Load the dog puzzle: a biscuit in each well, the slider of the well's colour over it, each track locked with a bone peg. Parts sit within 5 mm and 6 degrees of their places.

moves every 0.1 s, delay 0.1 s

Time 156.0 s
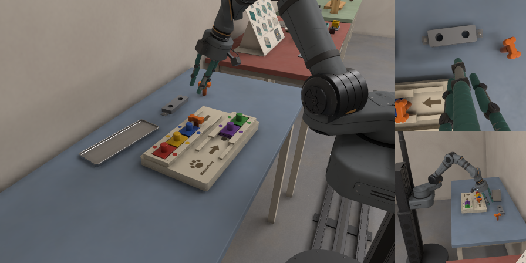C532 R502618507469594514486480597036e550528452

R502506551497494493500
R502506548497494494500
R502505543497495494500
R501503532498496496500
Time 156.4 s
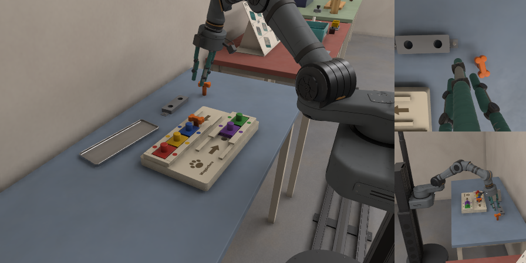C532 R504621528480598507475488596036e547541476

R500502520499497498500
R499500510
hold
hold
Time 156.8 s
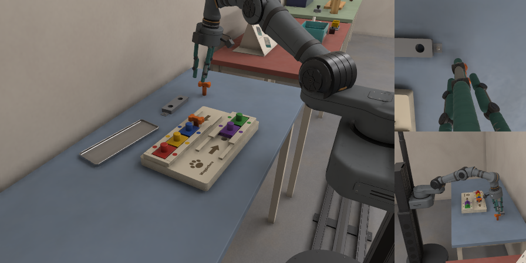C532 R504622536483599504471491595036e548547483

hold
hold
hold
hold
hold
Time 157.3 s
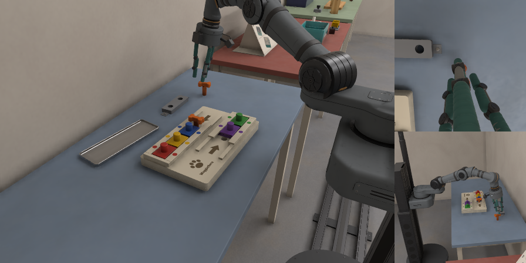C532 R504621536483598504472491595036e548547483

R500499501
hold
R500500500
hold
R500502500
R501508501
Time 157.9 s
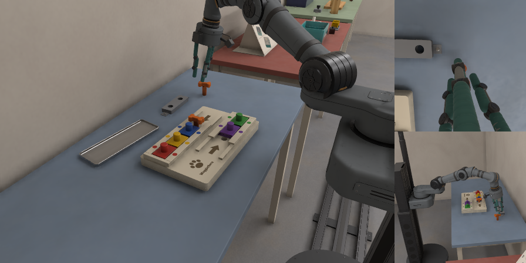C532 R504621536483598504472491595036e548547483

R501514501
R500515500499500500500
R500514500
R500510501
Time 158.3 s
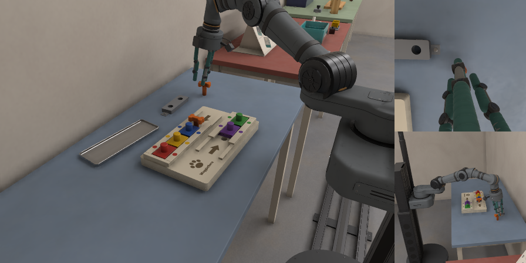C532 R504627536483598504472492596036e547550484

R500505500
R500502500
hold
R500500500
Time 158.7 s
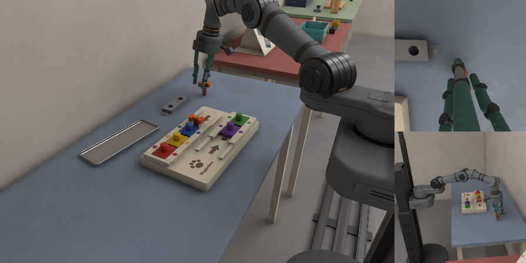C532 R504629536483598504472492596036e547550484

R500500500500500500477
hold
hold
hold
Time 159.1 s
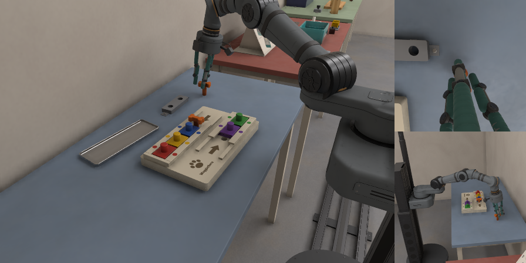C532 R504629536483598504472492596026e547550484

hold
hold
hold
R499501500500500500492
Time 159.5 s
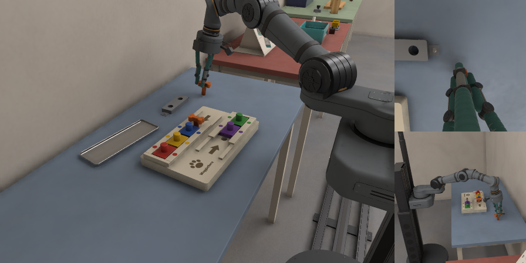C532 R504629536483598504472492596019e547550484

R499499499
R500490496
R502479491500501500500
R504470478500502500500e501474476
